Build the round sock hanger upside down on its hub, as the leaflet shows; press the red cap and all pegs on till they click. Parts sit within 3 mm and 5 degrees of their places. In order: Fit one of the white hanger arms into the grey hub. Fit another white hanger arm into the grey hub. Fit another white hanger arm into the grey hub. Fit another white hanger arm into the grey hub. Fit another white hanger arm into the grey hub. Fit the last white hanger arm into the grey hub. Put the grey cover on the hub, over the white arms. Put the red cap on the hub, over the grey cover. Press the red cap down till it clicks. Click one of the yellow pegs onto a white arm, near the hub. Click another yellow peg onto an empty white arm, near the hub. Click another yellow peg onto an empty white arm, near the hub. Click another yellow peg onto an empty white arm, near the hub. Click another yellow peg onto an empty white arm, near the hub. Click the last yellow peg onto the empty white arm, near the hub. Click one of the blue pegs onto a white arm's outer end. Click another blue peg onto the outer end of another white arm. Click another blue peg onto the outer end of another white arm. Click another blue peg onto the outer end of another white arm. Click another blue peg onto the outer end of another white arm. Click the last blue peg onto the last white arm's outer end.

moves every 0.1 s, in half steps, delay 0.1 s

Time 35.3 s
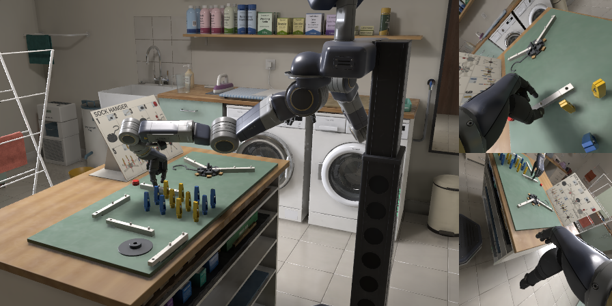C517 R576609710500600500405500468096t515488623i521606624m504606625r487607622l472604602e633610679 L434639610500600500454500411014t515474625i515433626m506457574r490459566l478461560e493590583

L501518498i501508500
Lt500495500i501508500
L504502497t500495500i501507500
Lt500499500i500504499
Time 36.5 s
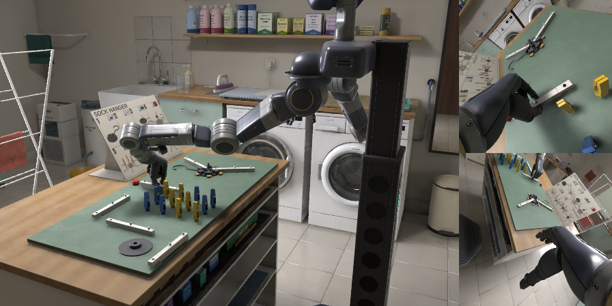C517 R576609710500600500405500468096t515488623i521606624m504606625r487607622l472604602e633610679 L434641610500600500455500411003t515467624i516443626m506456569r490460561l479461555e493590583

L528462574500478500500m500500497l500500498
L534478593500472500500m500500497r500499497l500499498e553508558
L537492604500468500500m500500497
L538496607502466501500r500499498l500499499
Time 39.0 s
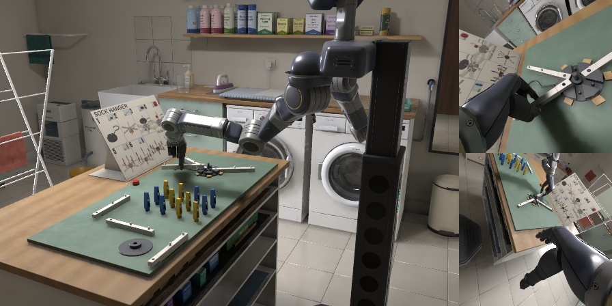C517 R576609710500600500405500468096t515488623i521606624m504606625r487607622l472604602e633610679 L449639656499600501501501400003t516467624i516443626m506455563r489457556l478458551e518596603

L500502496502502501500e501496503
L500508496504504502500
L502510496504502502500
L502510496
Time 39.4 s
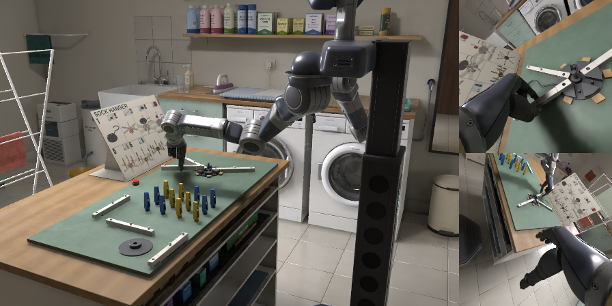C517 R576609710500600500405500468096t515488623i521606624m504606625r487607622l472604602e633610679 L449640655499600502499502400003t516467624i516443626m506455563r489457556l478458551e518596604

L501504498502490501500
L499502497500480500500
L502500496500478500500
L502500496500480500500
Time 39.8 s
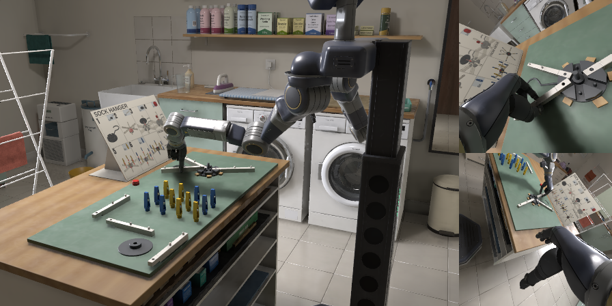C517 R576609710500600500405500468096t515488623i521606624m504606625r487607622l472604602e633610679 L449641655498600503511503401003t516467624i516443626m506455563r489457556l478458551e521599603

L501500498500494500500
L501504498500508500500
L499506497500514500500
L500508496500514500500
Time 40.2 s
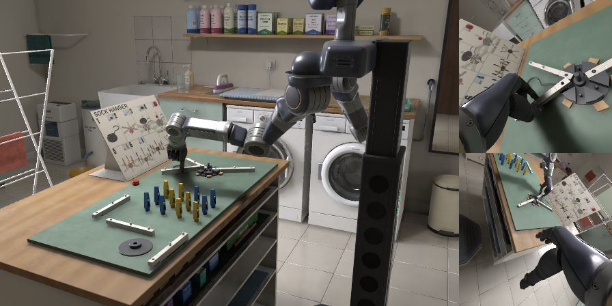C517 R576609710500600500405500468096t515488623i521606624m504606625r487607622l472604602e633610679 L449642655498600502511503401003t516467624i516443626m506455563r489457556l478458551e522599603

L502506496
L502508496
hold
Lt500492498
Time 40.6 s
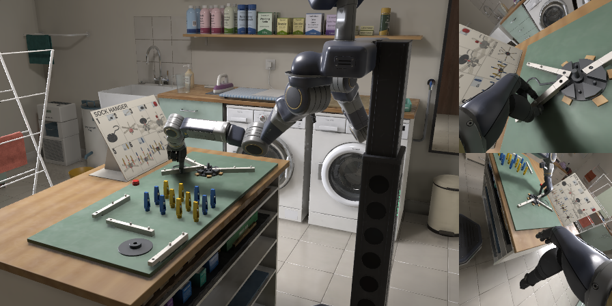C517 R576609710500600500405500468096t515488623i521606624m504606625r487607622l472604602e633610679 L449643655498600503506503400003t516467624i516443626m506455563r489457556l478458551e520599603

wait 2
L504500497
L504492497
L501486498
L501480498
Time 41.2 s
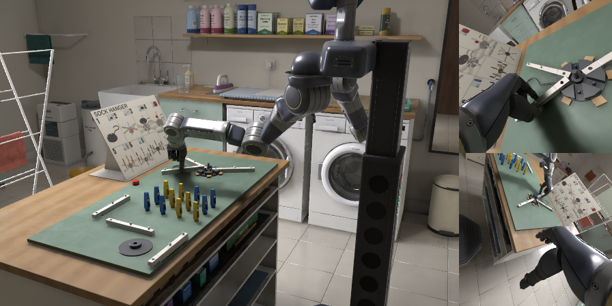C517 R576609710500600500405500468096t515488623i521606624m504606625r487607622l472604602e633610679 L449641655498600502506502400004t516467624i516443626m506455563r489457556l478458551e520598603

L502482496
L502486496
hold
hold
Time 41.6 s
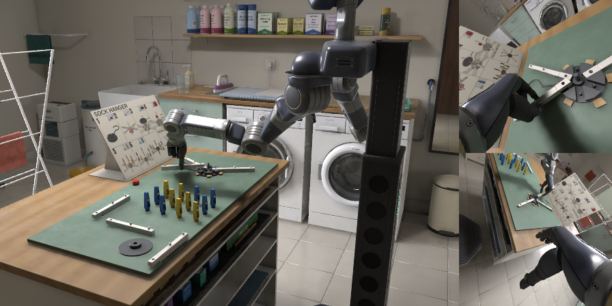C517 R576609710500600500405500468096t515488623i521606624m504606625r487607622l472604602e633610679 L449639655498600502506503400004t516467624i516443626m506455563r489457556l478458551e520598603

hold
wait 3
Lt499491498
hold
hold
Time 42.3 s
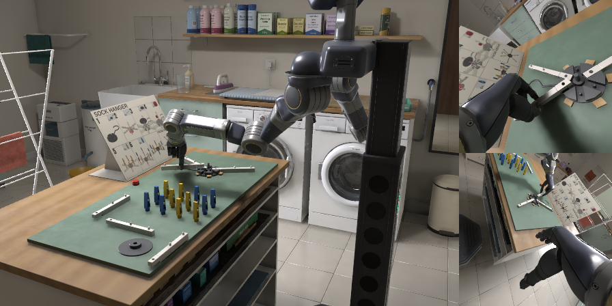C517 R576609710500600500405500468096t515488623i521606624m504606625r487607622l472604602e633610679 L449639655498600502506503400003t515467624i516443626m506455563r489457556l478458551e520598603

L501504498503510504500
L503510499504518509500
L503512499503514506500
L501508498501504503500
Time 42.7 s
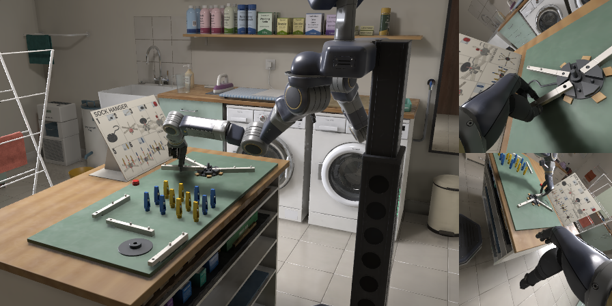C517 R576609710500600500405500468096t515488623i521606624m504606625r487607622l472604602e633610679 L449641656495600505497504400003t514467624i516443626m506455563r489457556l478458551e519598603

L499504497500490500500
L501502498500482500500
L504500497500478500500e525508509
L502500496500480500500
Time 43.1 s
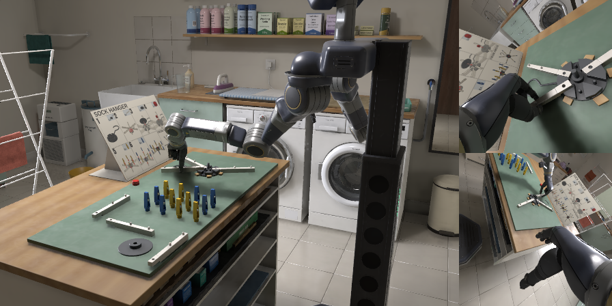C517 R576609710500600500405500468096t515488623i521606624m504606625r487607622l472604602e633610679 L449641656494600504506504400003t514467624i516443626m506455563r489457556l478458551e521600603

L501502498500494500500
L501502498502508501500t502491497
L499506497500514500500
L499508497500514500500
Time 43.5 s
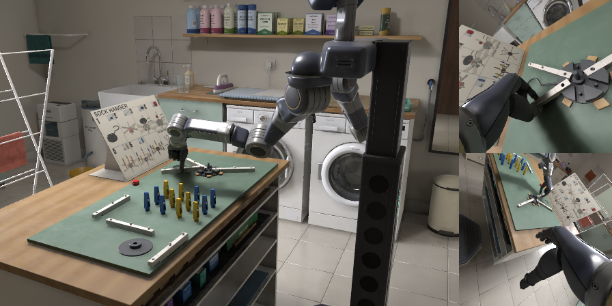C517 R576609710500600500405500468096t515488623i521606624m504606625r487607622l472604602e633610679 L449642656494600504506504400003t515467624i516443626m506455563r489457556l478458551e522600603

L502508496
L504508497
L504508497
hold
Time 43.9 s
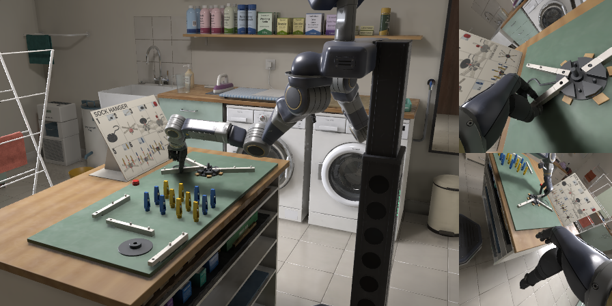C517 R576609710500600500405500468096t515488623i521606624m504606625r487607622l472604602e633610679 L449643656494600505503505400003t515467624i516443626m506455563r489457556l478458551e521599603

hold
L502504496
L504500497
L506500497
L508502498
hold
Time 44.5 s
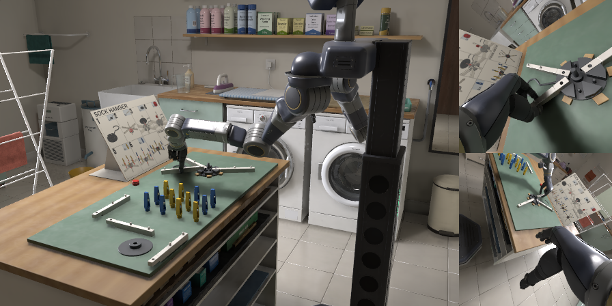C517 R576609710500600500405500468096t515488623i521606624m504606625r487607622l472604602e633610679 L449642656494600504503505400003t515467624i516442626m506455563r489457556l478458551e521600603

hold
L502502496
L499504497
L499506497
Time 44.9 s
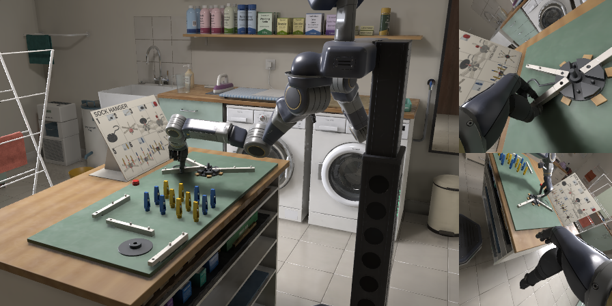C517 R576609710500600500405500468096t515488623i521606624m504606625r487607622l472604602e633610679 L450642656494600504503505400003t515467624i516443626m506455563r489457556l478458551e522600603

L502506496
hold
L502508496
hold
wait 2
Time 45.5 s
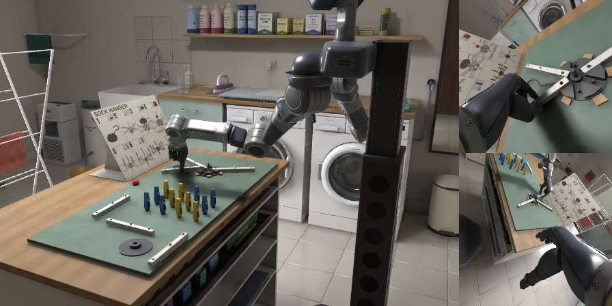C517 R576609710500600500405499468096t515488623i521606624m504606625r487607622l472604602e633610679 L450643656494600505503505400003t515466624i516442626m506455563r489457556l478458551e521600603

L502500496
L502494496
L502486496t502493499i502510497
L502480496
L502480496
